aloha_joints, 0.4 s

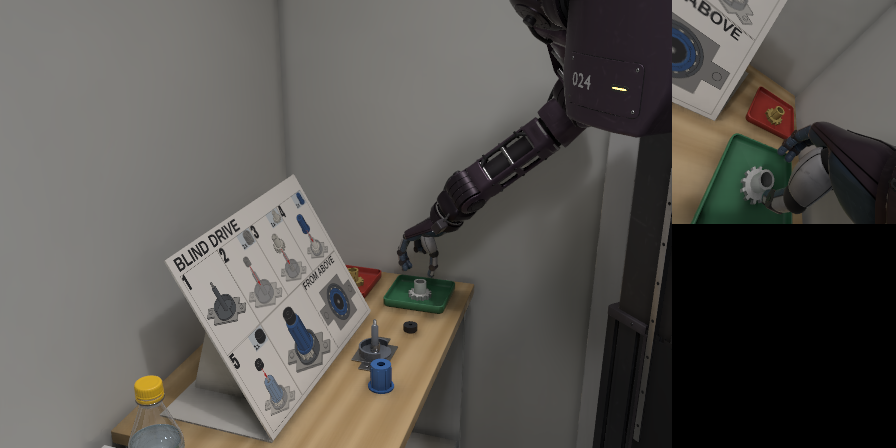R joints -52 26 25 86 -1 -26 73, 68 -509 63, 0 0 -100, 42 -91 0, 44, tips 12 11 104, 20 67 105, 5 67 105, -8 34 55, -18 33 50. Torso joints 901. Base. Camera 728 666 674, -36 -86 -36, -92 39 -2
[-0.909, 0.445, 0.435, 1.501, -0.016, -0.453, 1.275, 0.54, 0.012, 0.011, 0.104, 0.020, 0.067, 0.105, 0.005, 0.067, 0.105, -0.008, 0.034, 0.055, -0.018, 0.033, 0.050, 0.901, 0.000, 0.000, 0.000]

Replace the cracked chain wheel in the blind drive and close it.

[-0.880, 0.426, 0.425, 1.455, -0.032, -0.421, 1.270, 0.54, 0.012, 0.010, 0.104, 0.020, 0.067, 0.105, 0.005, 0.067, 0.105, -0.008, 0.034, 0.055, -0.017, 0.033, 0.050, 0.901, 0.000, 0.000, 0.000]
